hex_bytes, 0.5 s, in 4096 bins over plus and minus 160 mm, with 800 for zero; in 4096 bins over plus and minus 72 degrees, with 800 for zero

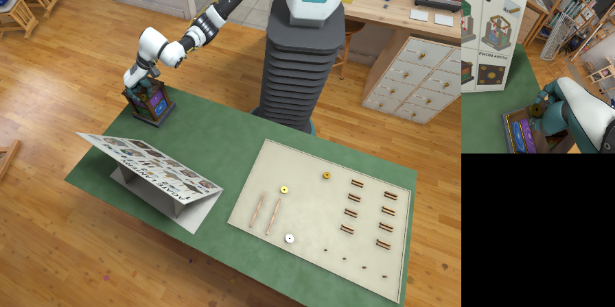R -361 652 602, -2 100 1, -95 -1 -31, 17, tips 12 25 125, 19 68 125, 7 45 74, -10 41 66, -21 40 60. Base. Camera 823, -3 88 47, 100 4 0

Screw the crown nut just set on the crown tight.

800800800800800800FFF81C8D87F680A7237DA800800800800800800800800800800800800
